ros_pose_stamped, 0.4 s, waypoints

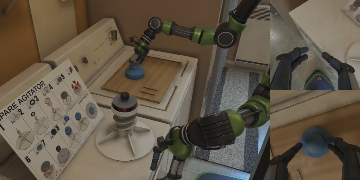R 665 -217 82, 32 -12 -94, -34 -94 0, 67, tips 0 -43 145, 12 42 147, -12 41 146. L 399 520 138, 39 31 -87, 62 -79 0, 36, tips 0 27 146, 12 -26 147, -12 -26 147. Base. Camera 341 1038 776, 21 -80 -56, -97 -26 1
right_pose: {position: {x: 0.6654, y: -0.2172, z: 0.0825}, orientation: {x: 0.970, y: -0.171, z: 0.171, w: 0.030}}
right_gripper: {position: 0.0672}
right_thumb: {thumb_x: 0.0000, thumb_y: -0.0429, thumb_z: 0.1453}
right_index: {index_x: 0.0115, index_y: 0.0415, index_z: 0.1468}
right_middle: {middle_x: -0.0115, middle_y: 0.0414, middle_z: 0.1464}
left_pose: {position: {x: 0.3987, y: 0.5197, z: 0.1380}, orientation: {x: -0.913, y: -0.315, z: -0.244, w: 0.085}}
left_gripper: {position: 0.0358}
left_thumb: {thumb_x: 0.0000, thumb_y: 0.0272, thumb_z: 0.1457}
left_index: {index_x: 0.0115, index_y: -0.0256, index_z: 0.1466}
left_middle: {middle_x: -0.0115, middle_y: -0.0259, middle_z: 0.1465}
base: {forward: 0.0000, left: 0.0000, turn_left: 0.000}

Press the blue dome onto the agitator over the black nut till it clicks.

right_pose: {position: {x: 0.6656, y: -0.2172, z: 0.0692}, orientation: {x: 0.970, y: -0.171, z: 0.172, w: 0.030}}
right_gripper: {position: 0.0674}
right_thumb: {thumb_x: 0.0000, thumb_y: -0.0423, thumb_z: 0.1453}
right_index: {index_x: 0.0115, index_y: 0.0411, index_z: 0.1464}
right_middle: {middle_x: -0.0115, middle_y: 0.0408, middle_z: 0.1464}
left_gripper: {position: 0.0359}
left_index: {index_x: 0.0115, index_y: -0.0257, index_z: 0.1465}
base: {forward: 0.0001, left: 0.0001, turn_left: 0.000}
